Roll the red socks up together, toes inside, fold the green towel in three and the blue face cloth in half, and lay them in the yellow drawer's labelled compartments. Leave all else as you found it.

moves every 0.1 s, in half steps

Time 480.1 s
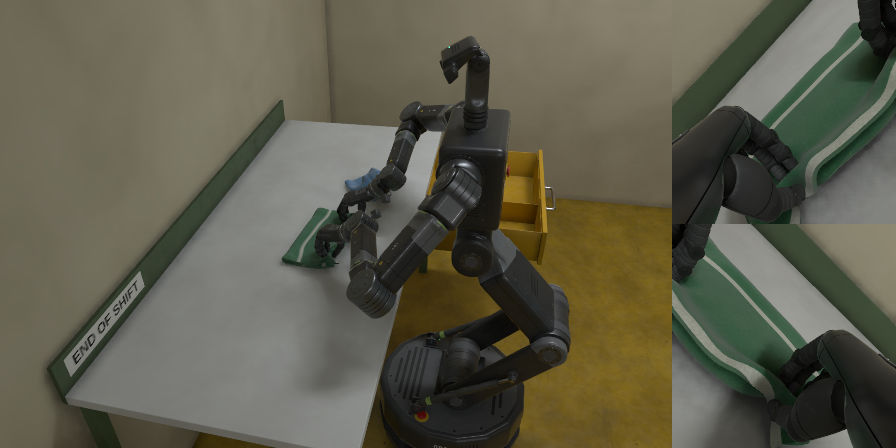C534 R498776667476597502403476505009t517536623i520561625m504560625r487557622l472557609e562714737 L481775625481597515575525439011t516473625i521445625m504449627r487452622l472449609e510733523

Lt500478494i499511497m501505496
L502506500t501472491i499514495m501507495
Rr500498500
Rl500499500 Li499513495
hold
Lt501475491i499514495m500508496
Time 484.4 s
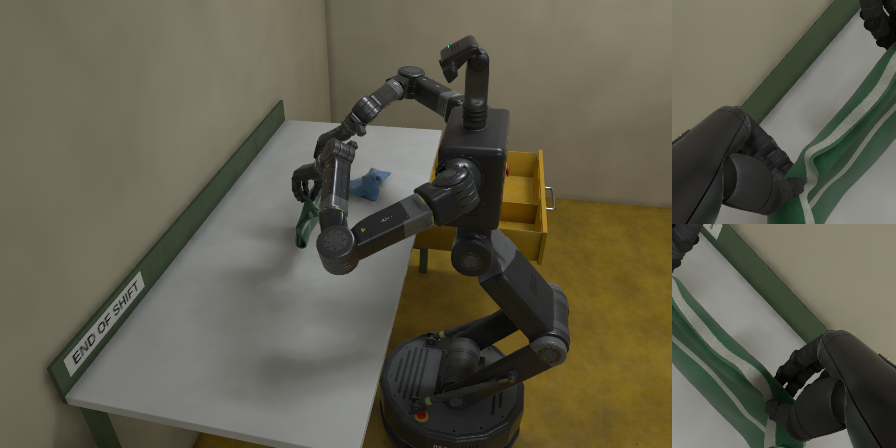C534 R482722670486599499401486498009t518536624i522560626m504559625r487554622l472554609e556680739 L468723625489599508581514443003t517467625i516447626m503450627r487453621l473451609e491707533

B498499500
B490497500
B477493501
L509496497 B464488502
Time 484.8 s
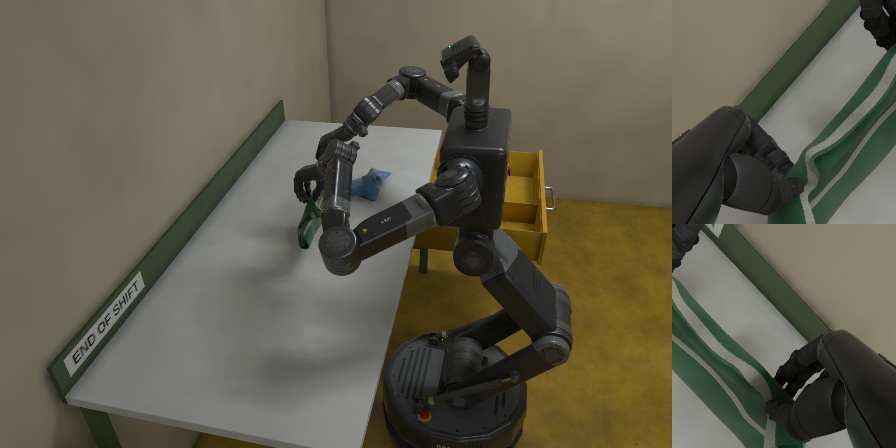C534 R485723670487599499401487498009t518536624i522560626m504559625r487554622l472554609e560680739 L471723625490599508581513443003t517467625i516447626m503450627r487453621l473451609e496706533

B453484502
B446482502
B442480502
B442480503
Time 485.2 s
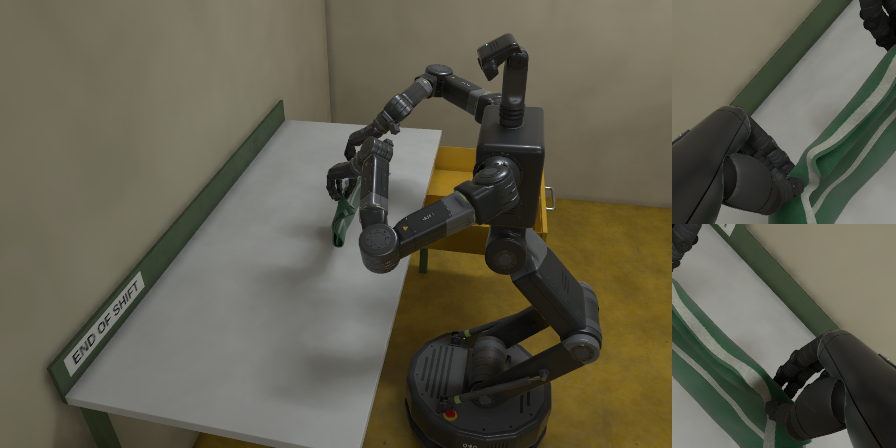C534 R510722670486599499401486497009t518536624i522560626m504559625r487554622l472554609e583680739 L497722625488599508582514444003t517467625i516447626m503450627r487453621l473451609e520706533

B445482503
B452484502
R494504501 B461487501
B474491501
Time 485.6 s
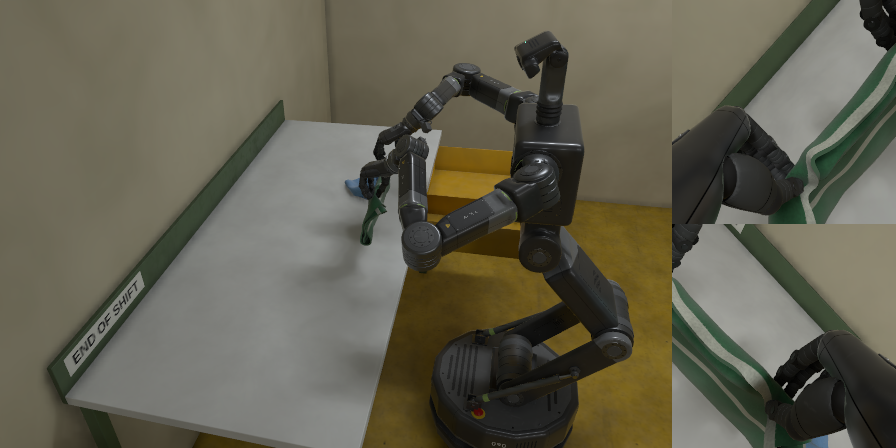C534 R532722671486599499401486497009t518536624i522560626m504559625r487554622l472554609e604680740 L519722625488599508582514445003t517467625i516447626m503450627r487453621l473451609e542707533

B487496501
B495497500
B498494500
B495488500
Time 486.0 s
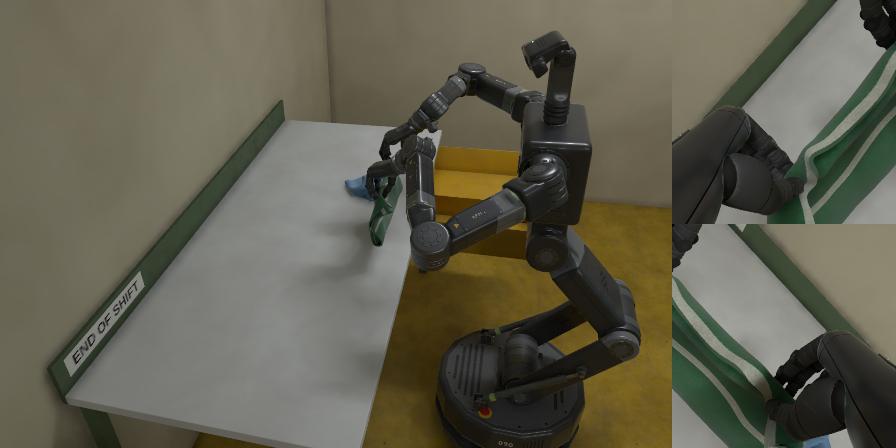C534 R535723671487599499401487497009t518536624i522560626m504559625r487554622l472554609e608680741 L522723625489599508582514445003t517467625i516447626m503450627r487453621l473451609e547707534

B491482501
B487476501
B485470501
B483465501
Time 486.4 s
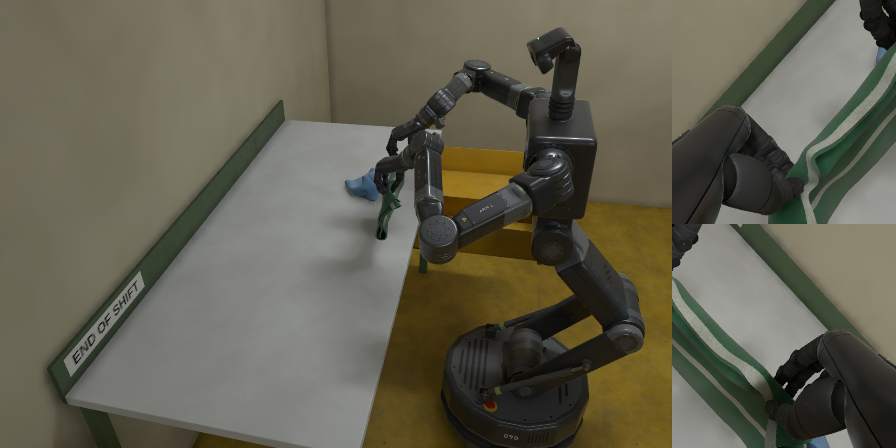C534 R543722679486599499401486496009t518536624i522560626m504559625r487554622l472554609e615680749 L530722633489599508582514445003t517467625i516447626m503450627r487453621l473451609e554706542

B481460501
B479456502
B476451502
B474448502
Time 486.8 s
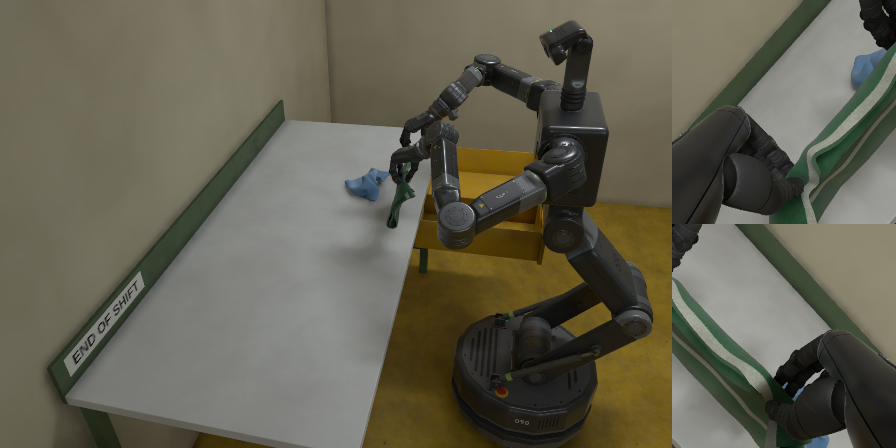C534 R556722694487599499401486496009t518536624i522560626m504559625r487554622l472554609e628680764 L543723648489599508583514445003t517467625i516447626m503450627r487453621l473451609e568707557

B472444502
B471441502
B470438502
B469437502
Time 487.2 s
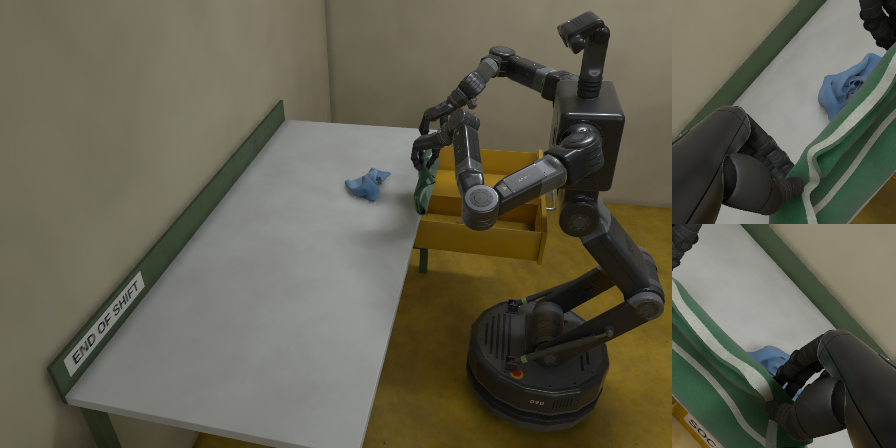C534 R574722714486599499401486495009t518536624i522560626m504559625r487554622l472554609e646680785 L562722668489599508583514446003t517467625i516447626m503450627r487453621l473451609e588706577

B468435502
B468434502
B468433503
B468435503
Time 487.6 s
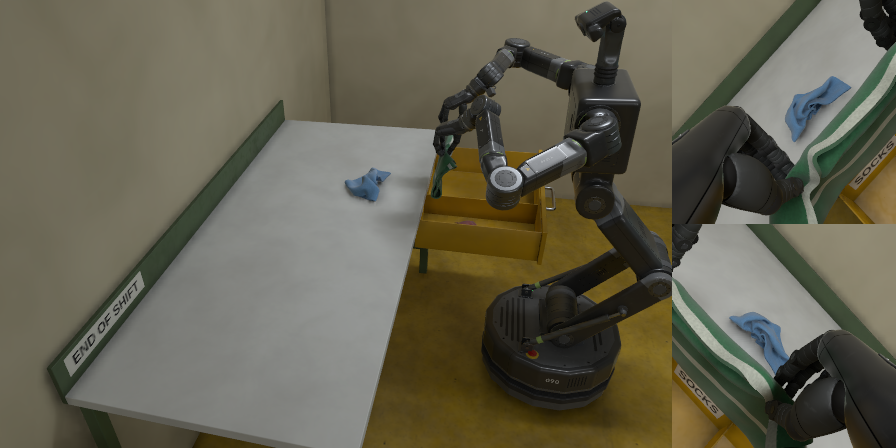C534 R595722738486599499401486495009t518536624i522560626m504559625r487554622l472554609e666680808 L583722692488599508583514446003t517467625i516447626m503450627r487453621l473451609e609707600

B468434502
B468436502
B469438502
B470439502
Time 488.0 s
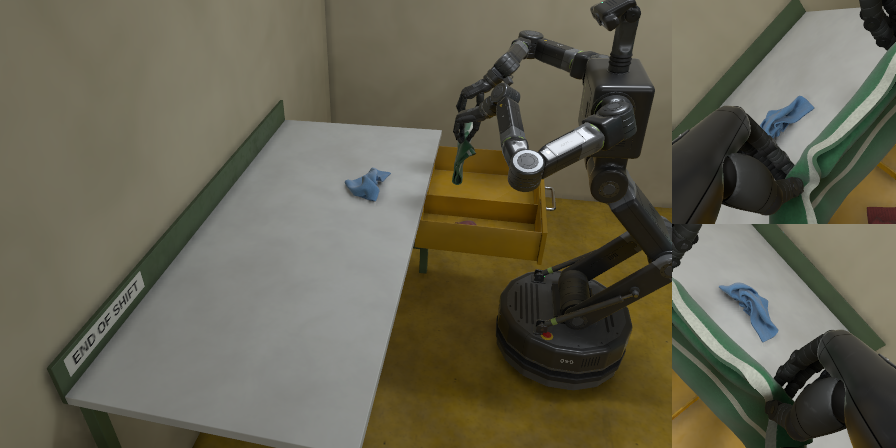C534 R615722761486599498401486494009t518536624i522560626m504559625r487554622l472554609e685680832 L603723715488599508584514447003t517467625i516447626m503450627r487453621l473451609e630707623

B472442502
B474446502
B475449502
B476452502
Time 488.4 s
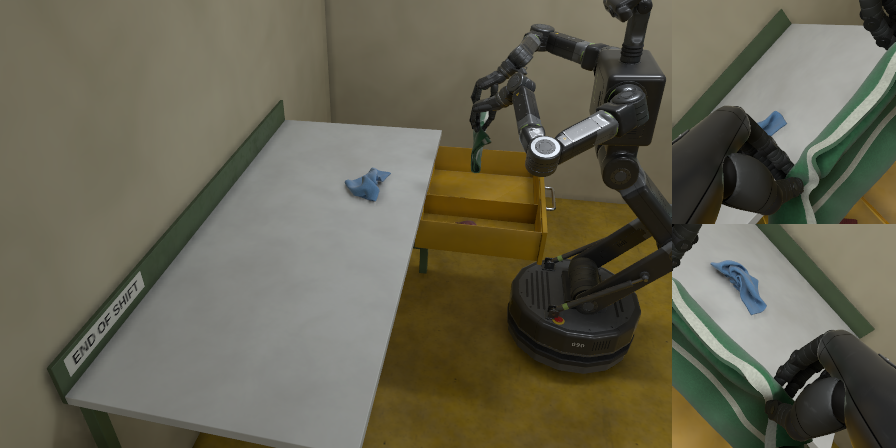C534 R631722780486599498401486493009t518536624i522560626m504559625r487554622l472554609e702680852 L620723734488599507584514447003t517467625i516447626m503450627r487453621l473451609e648707643

B479458502
B482462501
B484467501
B487472501
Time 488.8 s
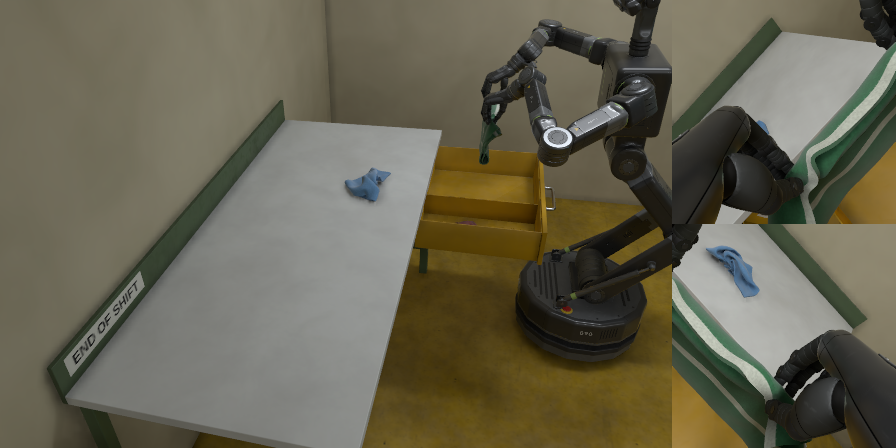C534 R644722794486599498401486493009t518536624i522560626m504559625r487554622l472554609e713680866 L632722748488599507584514448003t517467625i516447626m503450627r487453621l473451609e660707657

B489478501
B492483500
B495490500
B497495500
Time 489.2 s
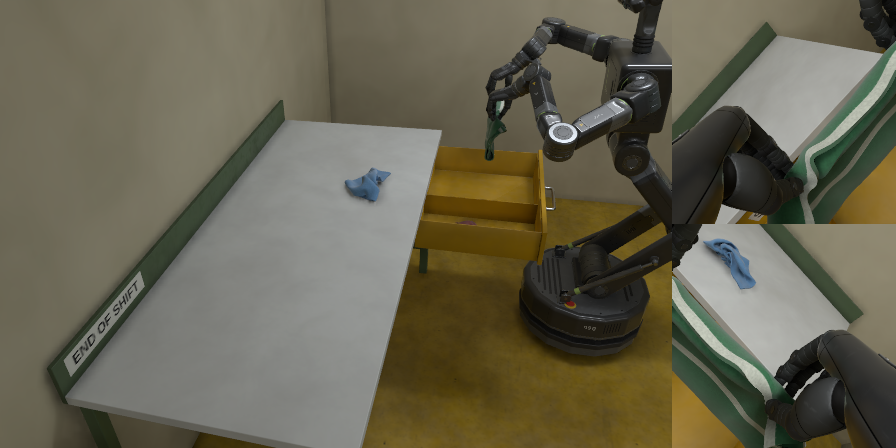C534 R649722801486599498401486493009t518536624i522560626m504559625r487554622l472554609e718680873 L638722755488599507584514448003t517467625i516447626m503450627r487453621l473451609e665707664

hold
hold
hold
hold
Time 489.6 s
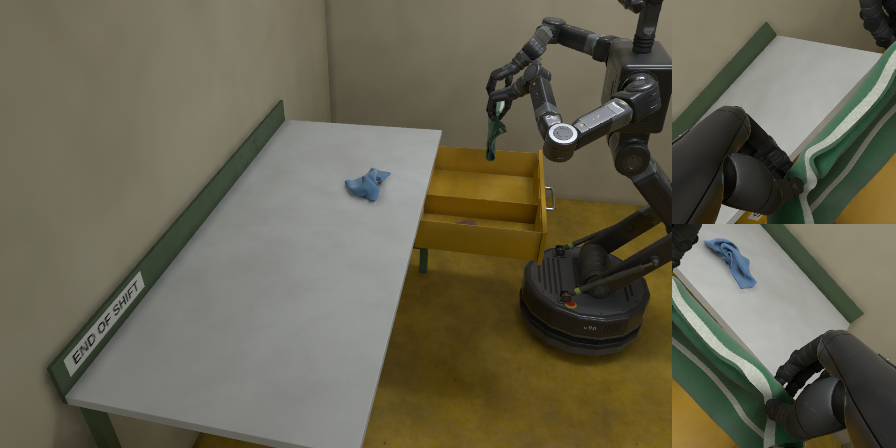C534 R649722801486599498401486493009t518536624i522560626m504559625r487554622l472554609e719680873 L638723754488599508584514448003t517467625i516447626m503450627r487453621l473451609e666707664

hold
R504498501 L504498501500500500500
L502498498
hold
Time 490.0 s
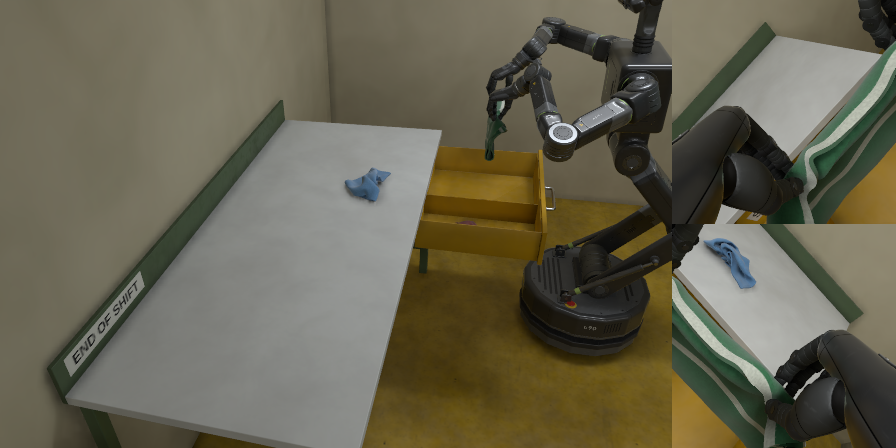C534 R649722801486599498401486493009t518536624i522560626m504558625r487554622l472554609e719680873 L638722755489599508584514448003t517467625i516447626m503450627r487453621l473451609e666706664

hold
hold
hold
hold
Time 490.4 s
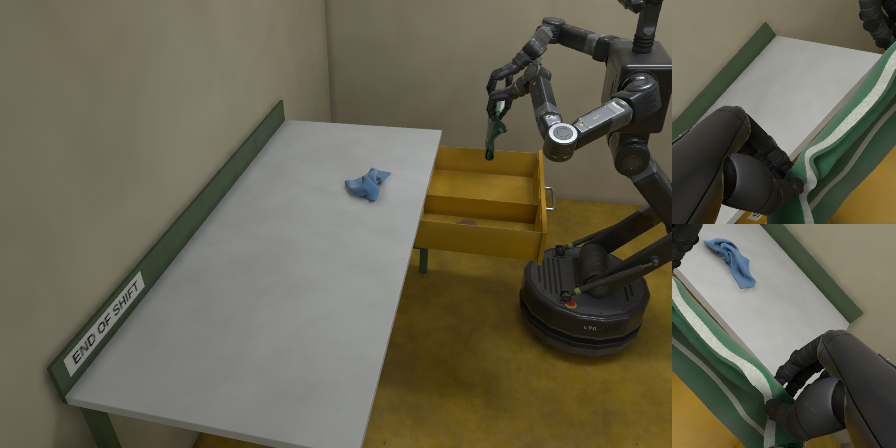C534 R649722801486599498401486493009t518536624i522560626m504558625r487554622l472554609e719680873 L638722754489599508584514448003t517467625i516447626m503450627r487453621l473451609e666706664

hold
hold
R500498500
hold
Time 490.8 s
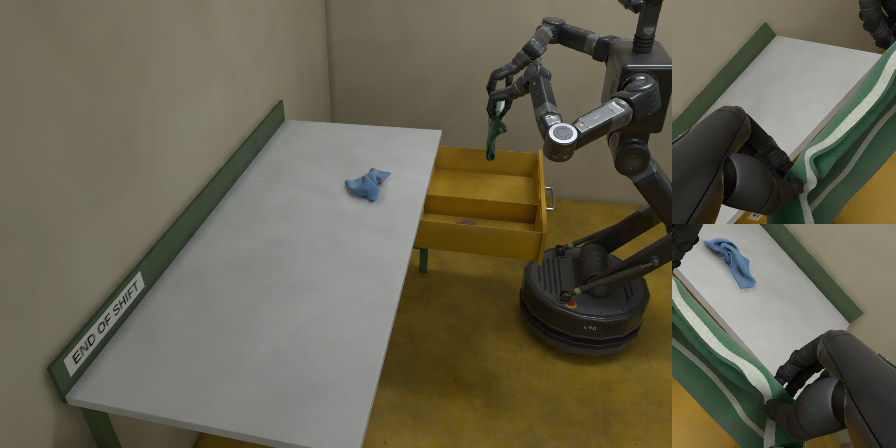C534 R649722801486599498401486493009t518536624i522560626m504558625r487554622l472554609e719680873 L638722754489599508584514448003t517467625i516447626m503450627r487453621l473451609e666706664

hold
hold
hold
hold
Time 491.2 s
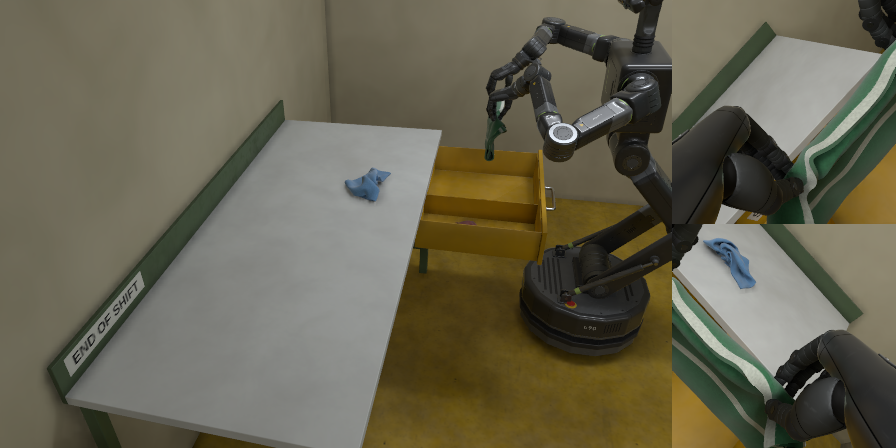C534 R649722801486599499401486493009t518536624i522560626m504558625r487554622l472554609e719680873 L638723754489599508584514448003t517467625i516447626m503450627r487453621l473451609e666707664

hold
hold
hold
hold
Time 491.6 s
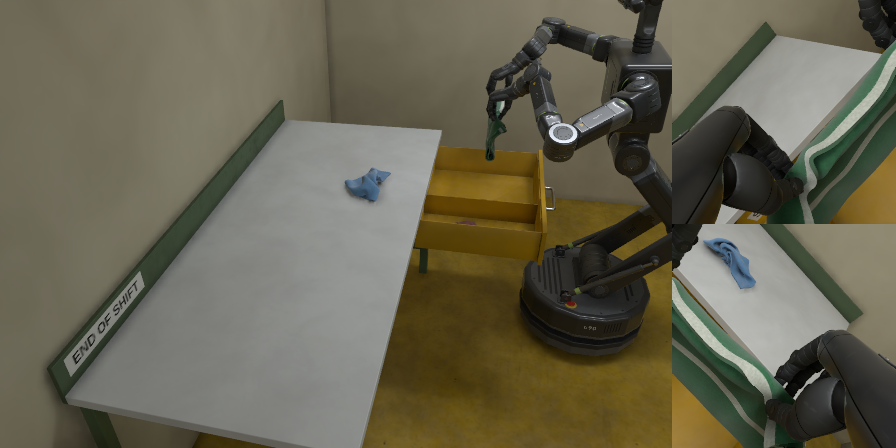C534 R649722801486599499401486493009t518536624i522560626m504558625r487554622l472554609e719680873 L638723754489599508584514448003t517467625i516447626m503450627r487453621l473451609e666707664

hold
hold
R491510503 L491508503
R479524507 L477524506
